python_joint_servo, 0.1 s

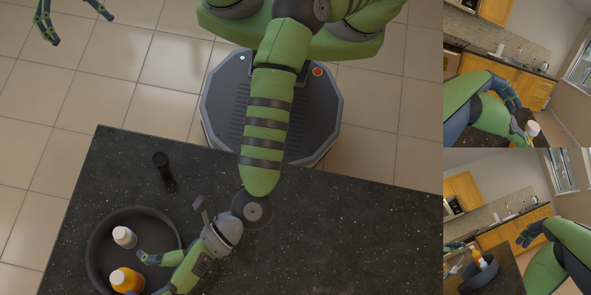R joints 76 -11 6 143 90 68 -92, 378 -451 232, 63 61 -49, 77 -58 27, 118, tips 15 -28 141, 23 110 144, 6 110 144. L joints -47 77 -61 65 135 39 -46, 864 -181 191, 22 -83 -51, -97 -11 -23, 65, tips 16 0 145, 23 -80 144, 6 -80 144. Torso joints 506. Camera 900 -5 1033, -35 -9 -93, -22 98 -1
right.servo_j([1.328, -0.184, 0.096, 2.496, 1.574, 1.192, -1.613])
right.gripper.move(0.118)
right.move_thumb(0.015, -0.028, 0.141)
right.move_index(0.023, 0.110, 0.144)
right.move_middle(0.006, 0.110, 0.144)
left.servo_j([-0.815, 1.340, -1.059, 1.128, 2.350, 0.675, -0.805])
left.gripper.move(0.065)
left.move_thumb(0.016, 0.000, 0.145)
left.move_index(0.023, -0.080, 0.144)
left.move_middle(0.006, -0.080, 0.144)
torso.move(0.506)

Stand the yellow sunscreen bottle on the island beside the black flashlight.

left.servo_j([-0.796, 1.397, -1.033, 1.033, 2.357, 0.605, -0.779])
left.gripper.move(0.062)
left.move_thumb(0.015, 0.000, 0.144)
left.move_index(0.023, -0.079, 0.144)
left.move_middle(0.006, -0.079, 0.144)
